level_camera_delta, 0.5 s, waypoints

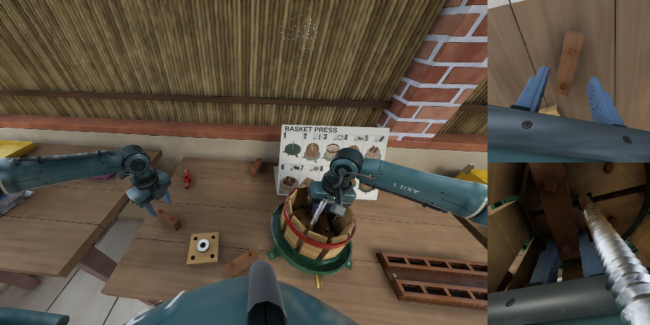R 247 462 299, 0 100 0, -100 0 10, 25. L -285 475 331, 0 100 -1, 49 0 87, 50. Base. Camera 571, 0 64 77, 100 0 0

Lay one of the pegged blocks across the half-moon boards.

R500500500500500500515 B499499500
